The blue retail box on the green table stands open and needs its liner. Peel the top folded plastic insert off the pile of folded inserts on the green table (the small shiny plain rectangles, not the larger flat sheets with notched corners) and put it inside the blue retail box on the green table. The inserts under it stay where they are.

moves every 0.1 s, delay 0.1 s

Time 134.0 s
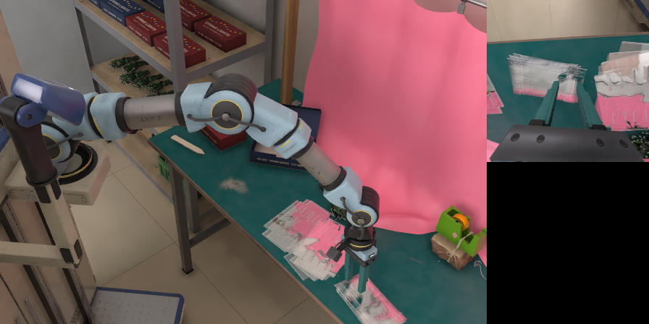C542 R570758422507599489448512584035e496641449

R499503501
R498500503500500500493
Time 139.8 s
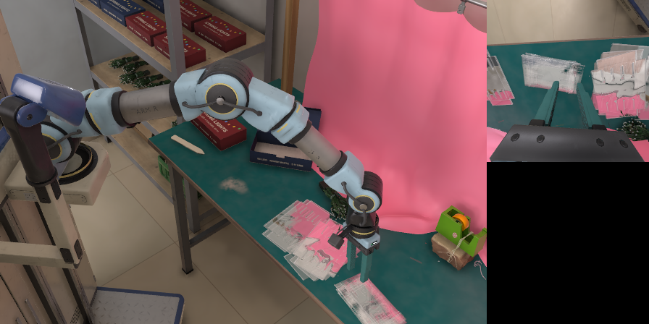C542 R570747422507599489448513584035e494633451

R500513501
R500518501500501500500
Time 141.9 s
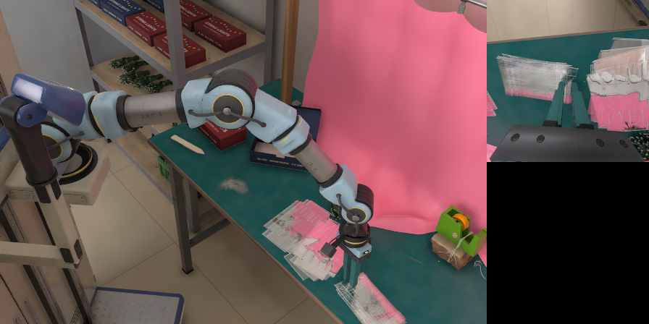C542 R568760426506599489450513586012e496640453

R500499500
hold
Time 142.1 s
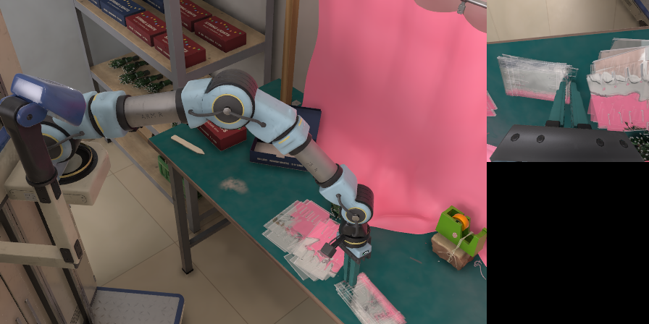C542 R568760426506599489450513586005e496640453

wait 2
R499498500
R499496500
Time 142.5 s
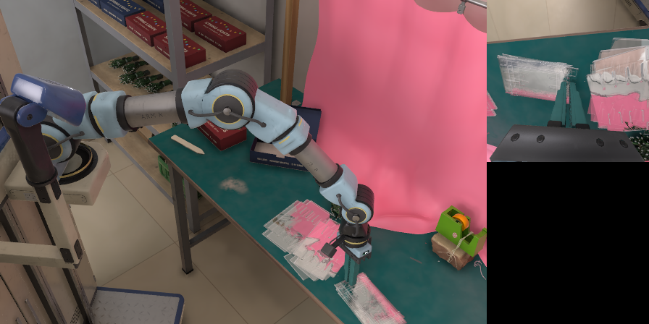C542 R568760426506599489450513586005e496640453

R500490500
R500484499
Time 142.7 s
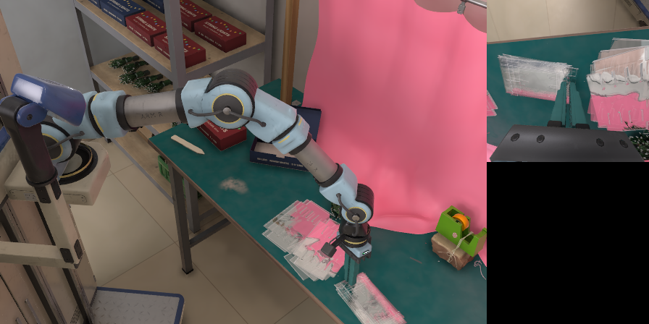C542 R568759426506599489450513586005e496639453

R500477498
R501470496
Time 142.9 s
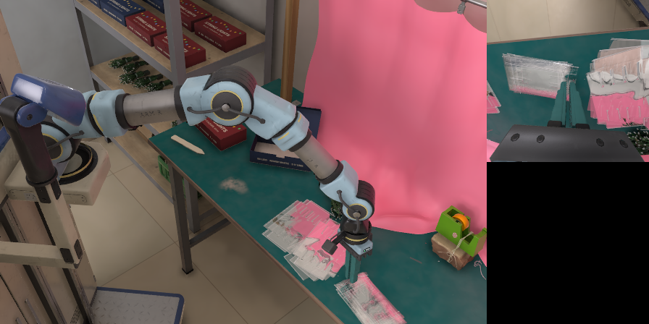C542 R568755425506599489450513586005e495636453

R504463492
R506459488
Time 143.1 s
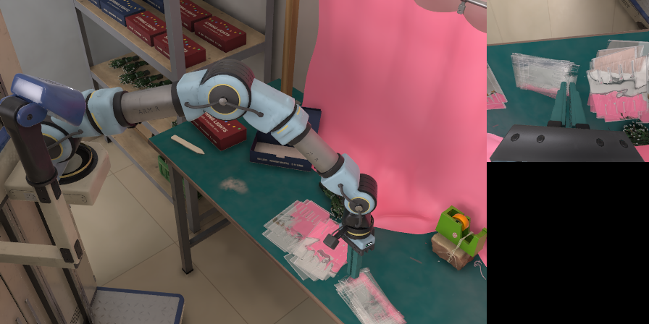C542 R569750425507599489450513586005e494634453

R508456485
R509456483
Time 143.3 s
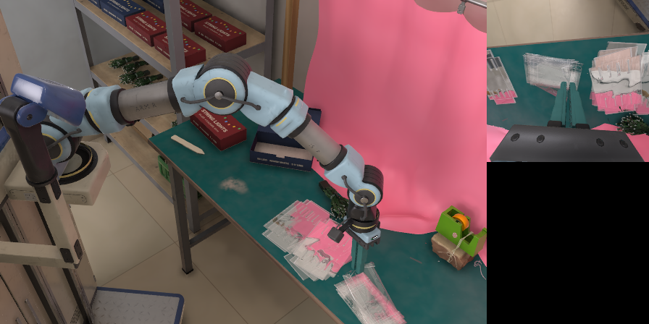C542 R571739421507599489450513586005e492628450

R508460485
R506465488
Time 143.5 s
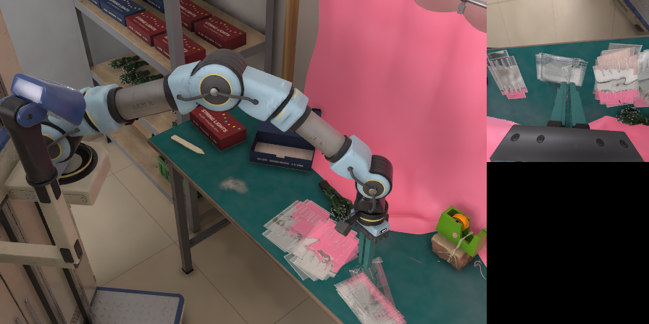C542 R573729417507599489450513586005e491626448

R504471491
R503478493
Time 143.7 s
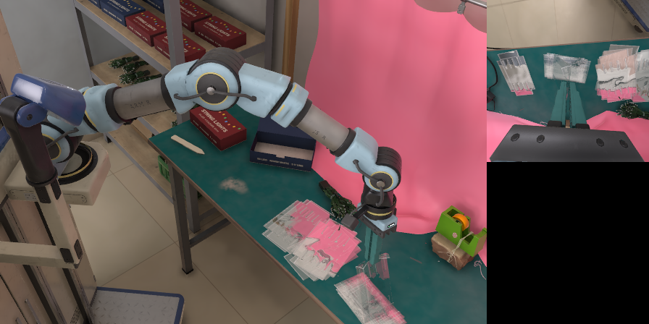C542 R574722415506599489450513586005e490624447

R501489496
hold
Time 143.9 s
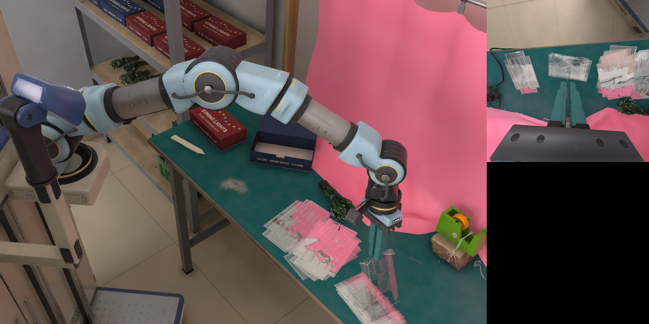C542 R575718414507599489450513586005e490624446

R499499500
hold
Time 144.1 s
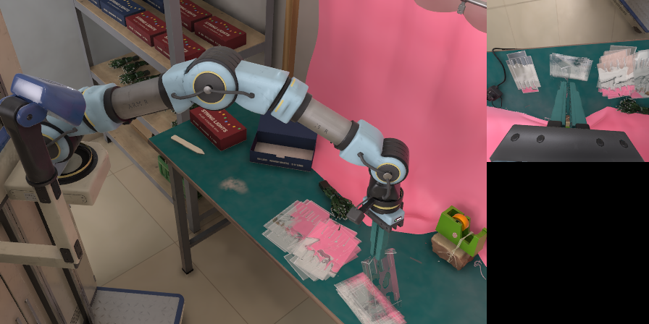C542 R575718414506599489450513586005e490624446

hold
hold
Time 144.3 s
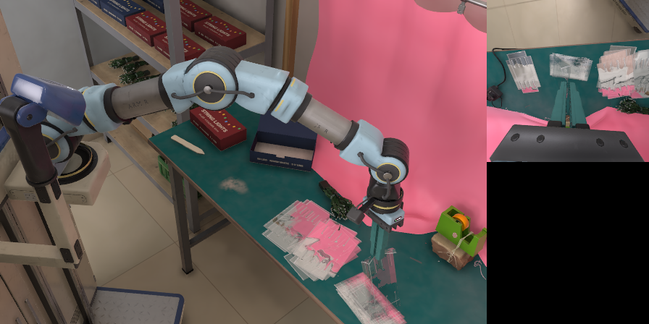C542 R575718414506599489450513586005e490624446

hold
hold
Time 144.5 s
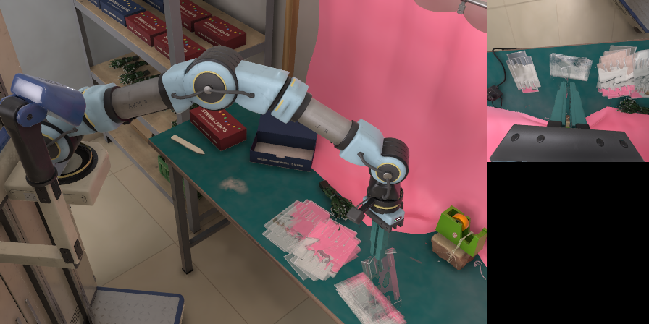C542 R575718414506599489450513586005e490624446

hold
hold
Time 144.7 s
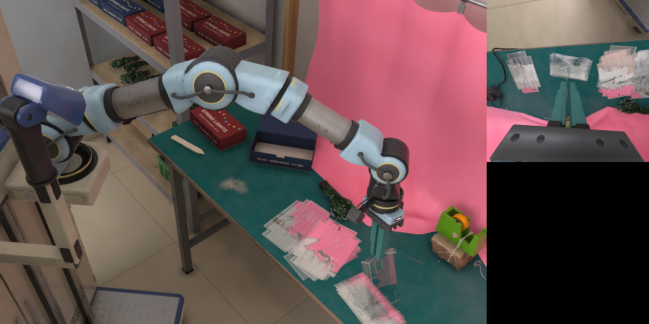C542 R575718414506599489450513586005e490624446

hold
R497497508
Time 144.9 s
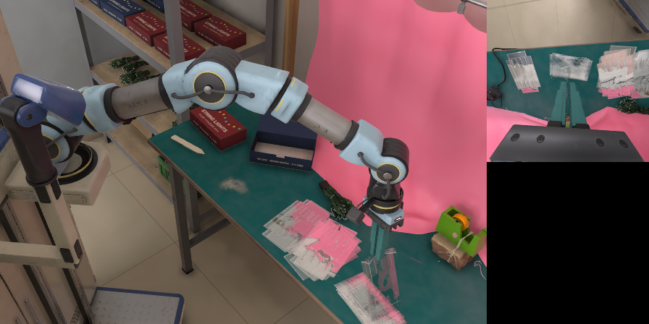C542 R575718414506599489450513586005e490624446

R494494518
R492490527500498500500
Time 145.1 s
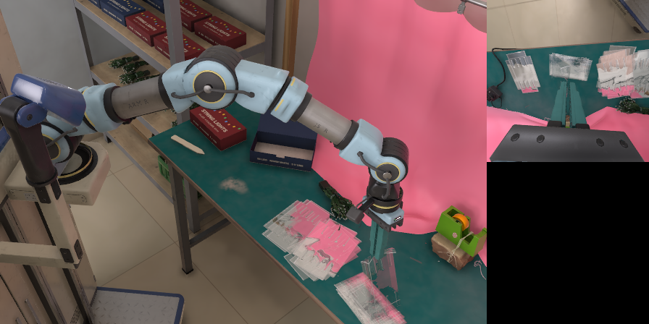C542 R574717416506599489450513586005e489621449

R490489533500497500500
R488489540500495500500
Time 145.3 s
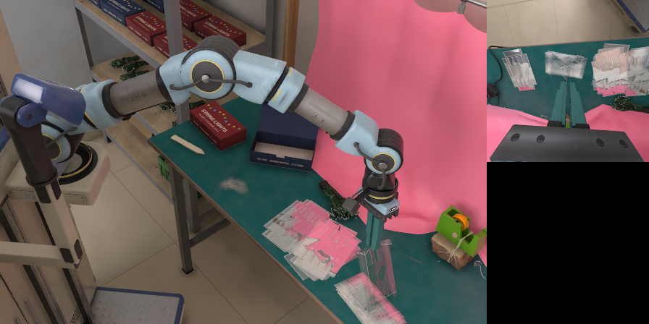C542 R572715423507599489449513585005e487617453

R486489545500493500500
R485490549501492500500
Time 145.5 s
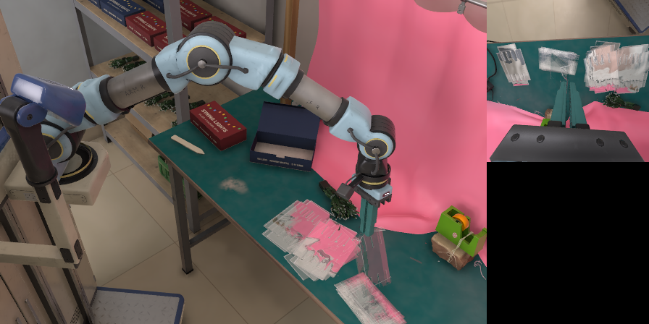C542 R570713432507599489445513582005e484611458

R485492550501491500500
R485493550500490500500
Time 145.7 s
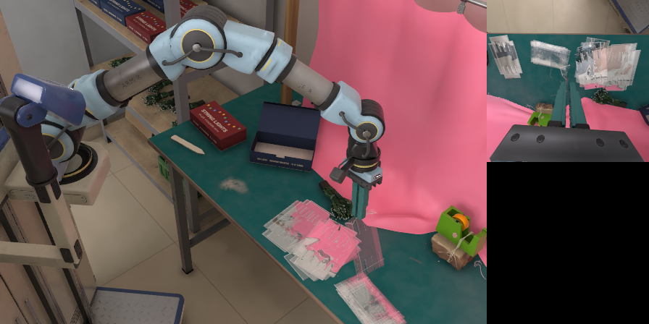C542 R566711443508599491440512579005e481606463

R484494550500489501500
R484496550500489501500
